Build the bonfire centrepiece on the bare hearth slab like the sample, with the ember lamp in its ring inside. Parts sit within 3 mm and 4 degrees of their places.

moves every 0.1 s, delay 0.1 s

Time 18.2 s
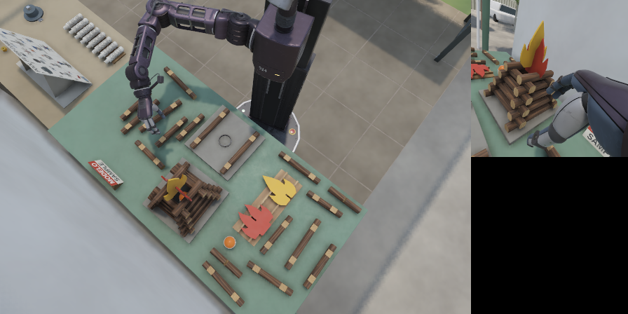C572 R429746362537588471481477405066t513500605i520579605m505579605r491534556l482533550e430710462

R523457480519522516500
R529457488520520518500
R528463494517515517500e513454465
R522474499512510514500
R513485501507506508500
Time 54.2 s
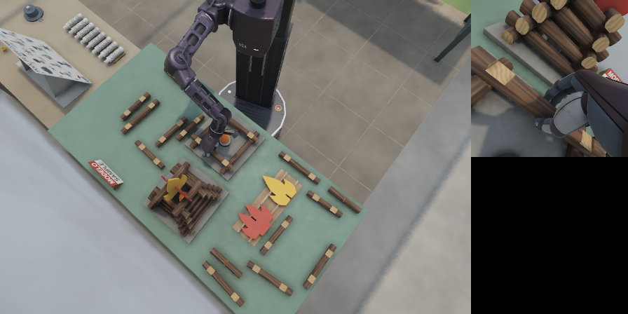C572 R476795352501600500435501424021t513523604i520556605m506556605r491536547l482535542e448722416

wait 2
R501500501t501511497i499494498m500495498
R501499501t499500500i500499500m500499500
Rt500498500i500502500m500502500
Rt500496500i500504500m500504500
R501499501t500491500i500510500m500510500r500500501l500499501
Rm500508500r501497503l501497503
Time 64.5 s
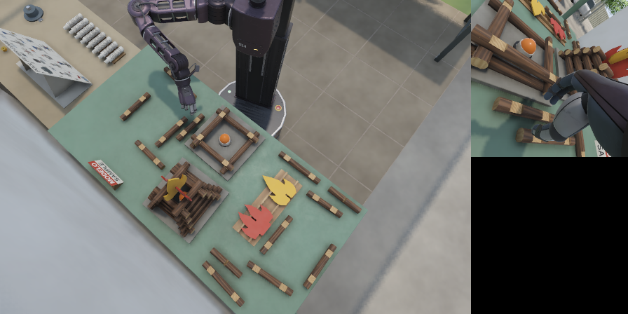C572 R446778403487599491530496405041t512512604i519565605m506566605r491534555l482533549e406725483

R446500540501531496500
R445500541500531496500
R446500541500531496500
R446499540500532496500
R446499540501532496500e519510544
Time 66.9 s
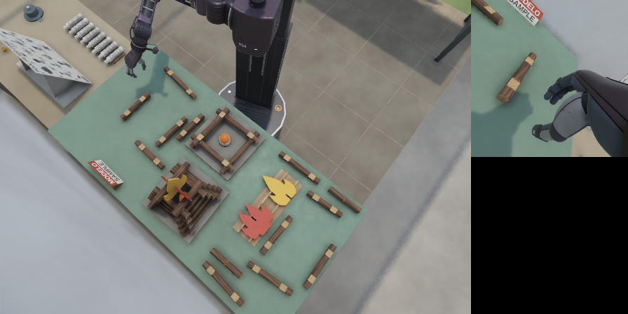C572 R390778445499600500427500432041t512512604i519565605m506566605r491534555l482533550e419732527

B499521500
B498532500
B498543500
R503498499 B497551500
B497558500
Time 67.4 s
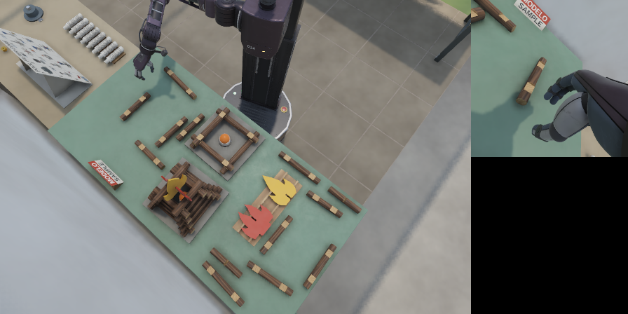C572 R405778440499600500427500432041t512512604i519565605m506566605r491534555l482533550e437732521

B496563500
B496567500
B496567500
B496567500
B496563500
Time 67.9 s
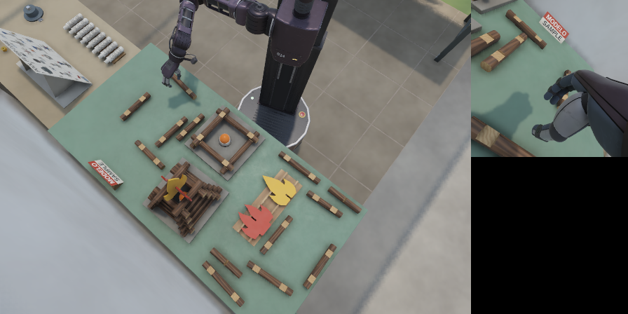C572 R438778429499600500427500432041t512512604i519565605m506566605r491534555l482533550e471732511

B497558500
B497552500
B497544500
B498534500
B499523500
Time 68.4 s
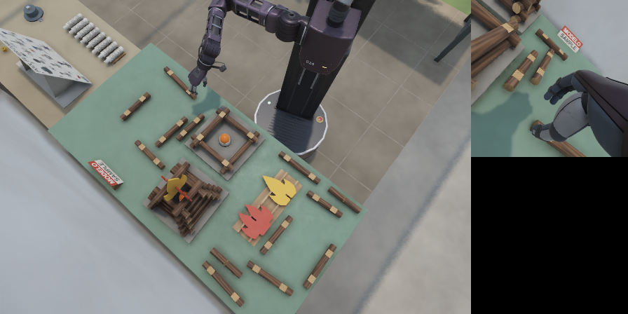C572 R464778421499600500427500432041t512512604i519565605m506566605r491534555l482533550e493732504

B499512500
hold
hold
hold
hold
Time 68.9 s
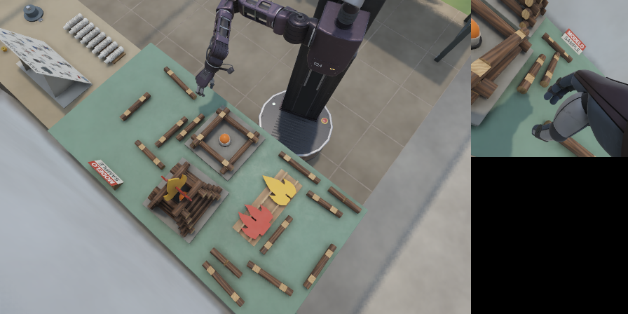C572 R469778420499600500427500432041t512512604i519565605m506566605r491534555l482533550e499732502

R501499500
R492502506
R481506514
R469510523
R459513529
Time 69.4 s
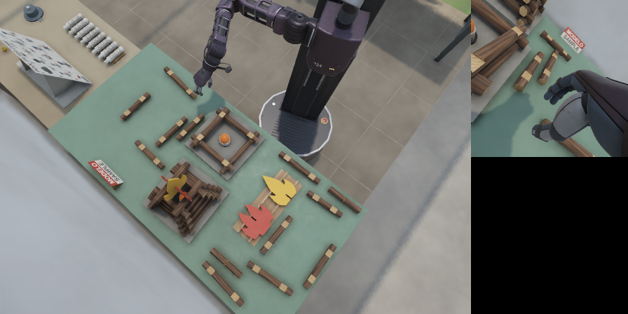C572 R464780423500600500427500432041t512512604i519565605m506566605r491534555l482533550e501732505

R454514533500500500500e505504506
R451515535
R452516534
R457516532
R467514524
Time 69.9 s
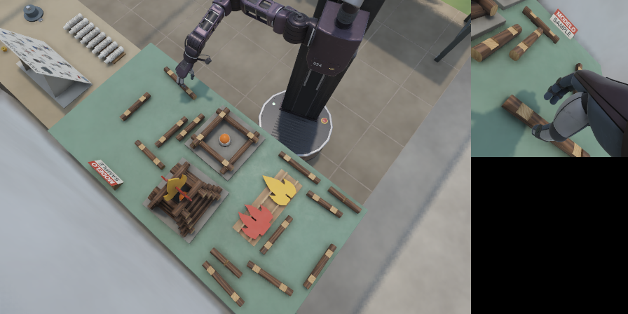C572 R443786438500600500427500432041t512512604i519565605m506566605r491534555l482533550e501732506

R478511516
R489507507
hold
hold
R502499499500500500500
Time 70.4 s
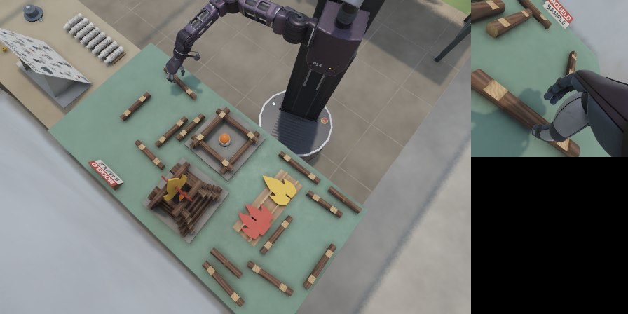C572 R432791446500600500427500432041t512512604i519565605m506566605r491534555l482533550e500732503

hold
hold
R501510499t500503500i500499500m500499500
R501521500500499500500t501511499i500496500m499495499r500500499l500500499
R502527500t500504500i500498500m500498500r500499500l501500500e497506494
R501524500t501510498i500495499m500495499r500500498l500501498
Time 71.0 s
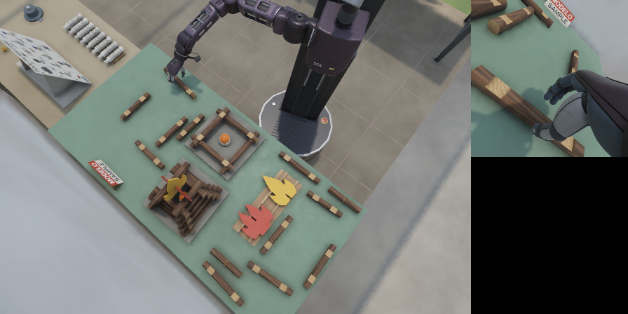C572 R433795446500600500427500431036t513516604i519564605m505565605r491534555l482533550e499733502

R501515499t500503500i501496500m500496500r500500501l500500501
R501508499m500496501l500500501
R502502499t499495501i500497501m500497501
Ri500502500m500496500
Rm500495500
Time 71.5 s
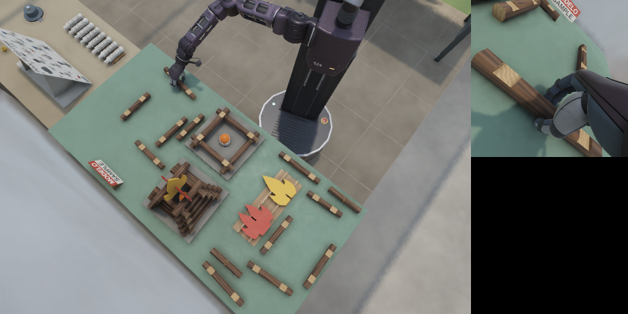C572 R433803446500600500428500431026t513520604i520559605m505559605r491534556l482533550e498734500

Rm500495500
Rm500495500
Rm500494500
Rt501507499i499498500m500497499r500500499l500500499
Rt502517496i499494499m500495497r500500498l500500498
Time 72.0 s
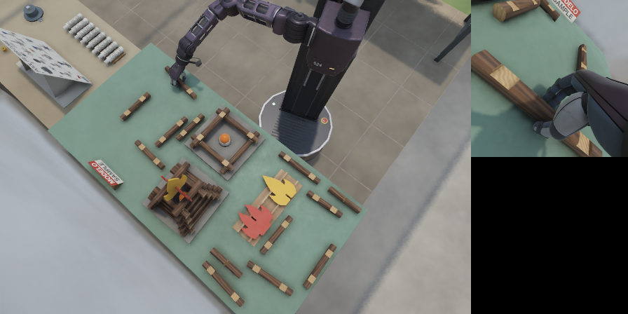C572 R433803446500600500428500431028t512517605i520561605m505553606r491534556l482533550e498734500

Rt502525493i499490498m499492495r500500497l501500498
R501492499t502522493m499489494l501501498
R501479499t501519494i499492498m499485493r500500498l501501498
R506464494500497500500r500500498l501500498
R513453485500493500500r500500498l500500498
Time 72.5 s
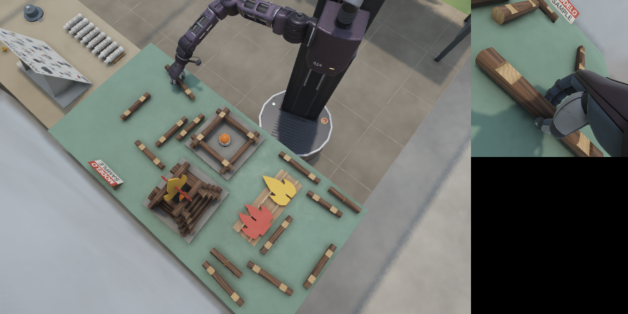C572 R433798446500600500428500431021t514522604i519557604m505555605r492534552l482534547e499733503

R522453472500486500500r500500498l500500498
R532463459500479499500
R540476449500473499500t500520494m499486494r500500498l500500498e491500487
R543487444500471500500e489501483
R544493444500471500500
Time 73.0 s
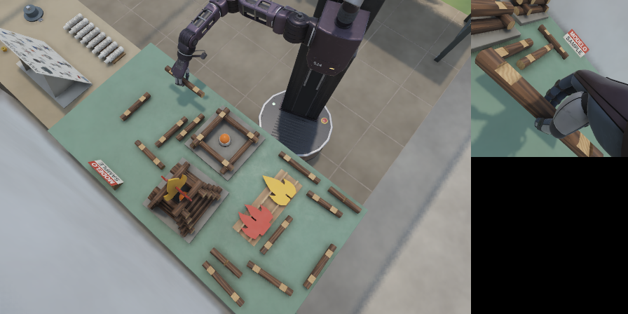C572 R445781431500600500449500414021t513522604i519556604m505554605r492534550l482533545e499732502

R545495444500471499500r500501498l500501499
R546495444500470499500
R545495444499470500500
R544495444499471500500
R544495444500471499500t499520493r500501499l500501499
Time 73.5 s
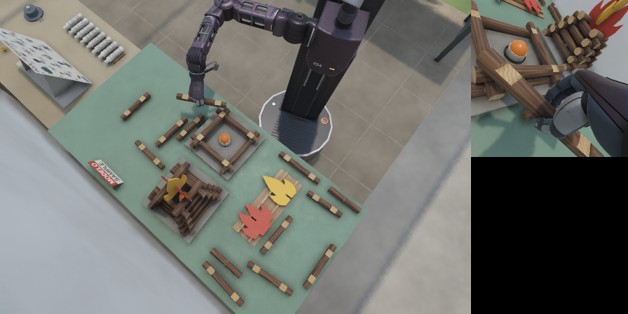C572 R466778404500600500497500400021t513522604i519556604m504554605r492535548l482534543e491729488

R545494444500470499500
R544494445500471500500
R545495445499471500500e496490440
R545497445499471500500
R542503448499473500500
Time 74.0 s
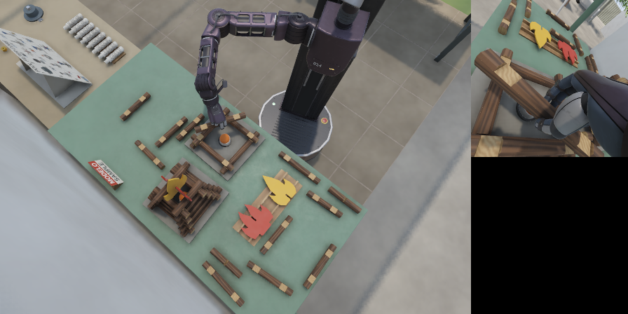C572 R488776376500600500546500411021t512522604i519556604m504554605r492535547l481535542e486724460

R540514452500475500500
R530523464500480500500
R518527479499488500500
R508522492499495500500
hold
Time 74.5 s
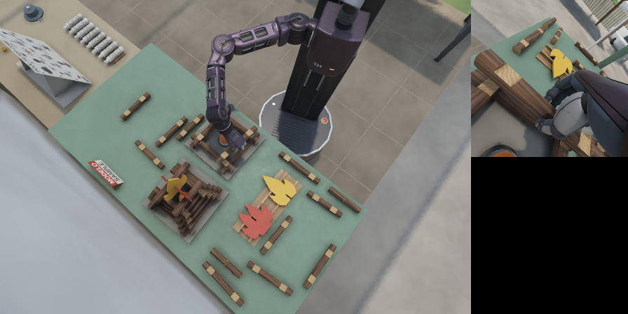C572 R505783356500600501576500435021t512522604i519556604m504554605r492535547l481535542e490727433

hold
hold
Rt499520494i500494499r500501500
hold
hold
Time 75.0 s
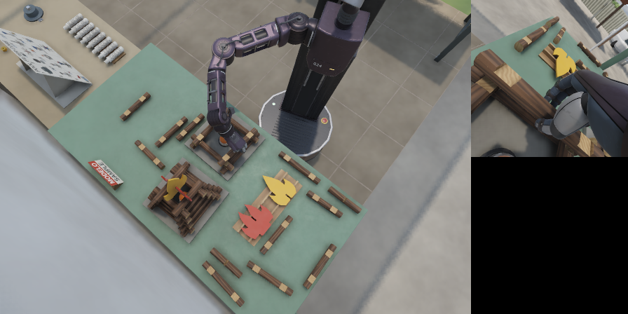C572 R505786355500600500577500436021t512522604i519556604m504554605r492536547l481535542e490729432

R501499501
R501499502
hold
hold
hold
R502502501501499499500
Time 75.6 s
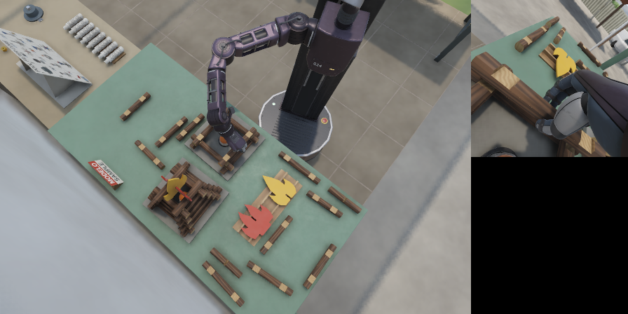C572 R505786355500600500576500436021t511521604i519555605m504554605r492536547l481535542e490729433

R503506501502498497500
R503509500e502504493
R502509500501499499500e502501496
R501507500501500500500
R501506501
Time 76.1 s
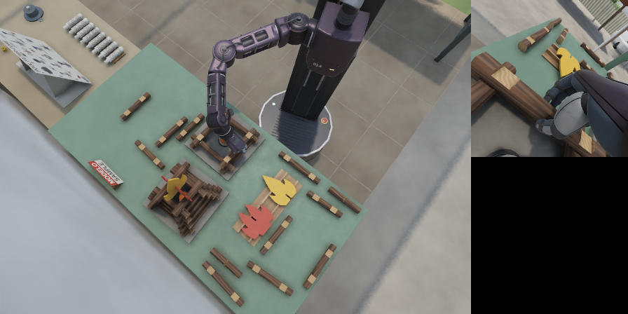C572 R505790355503600502578499437021t511521604i519555605m504554605r492536547l481535542e491730431

R501505501
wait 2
R501499500t501511497i500497499m500493497
R501498500t501500500i500499500m500499500
Rt500498500i500502500m500502500
Rt500496500i500504500m500504500
Rt500492500i500511501m500511500r500500501l500500501
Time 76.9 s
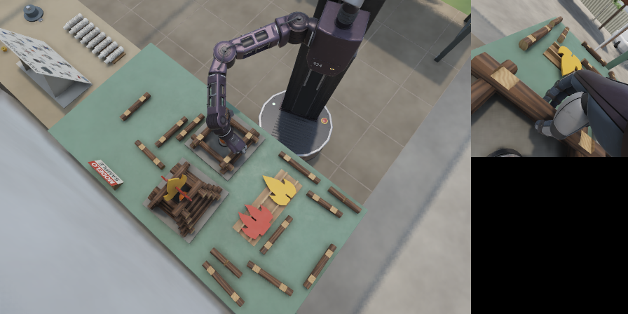C572 R505791355503600503578499437024t511519604i519556605m505555606r492536547l481535542e491731430

Rt501493500i500509501m500510500r500497503l501498504
Rt501496500i500505500r500499504l500499503
Rm501502500r500497504l501498505
R501493501r500500505l500500503
R502481501
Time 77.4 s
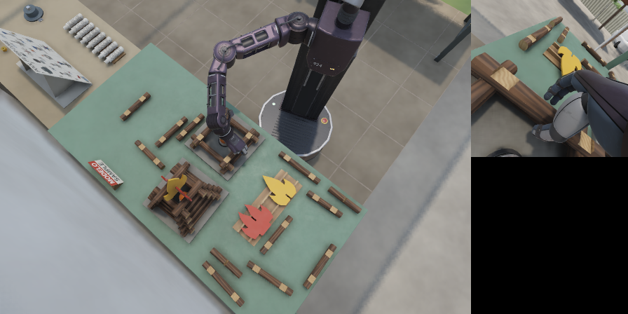C572 R505791355503600503578499437041t512512604i519565605m505566606r492534551l482534546e491731430

R507473499500504500500l500500501
R516473496500510500500r500500502l500499502
R528481493500518501500
R541490489500527502500t500501500e500478503
R548497488500531502500e505472492
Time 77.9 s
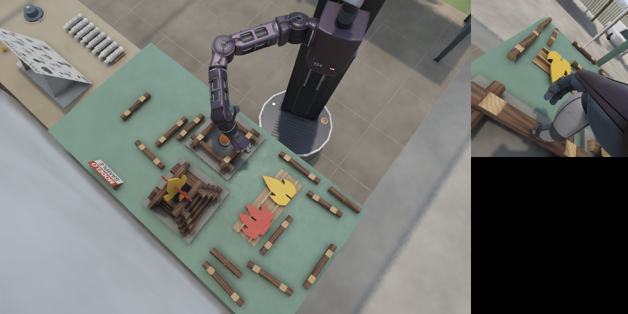C572 R511781354503600503569500427040t512512604i519565605m506566606r492534555l482533550e490725433

R548500488499530500500
R544503490499528500500
R544505490500528500500e512494476
R548506488500532501500e515510468
R552505484499536501500e523518457
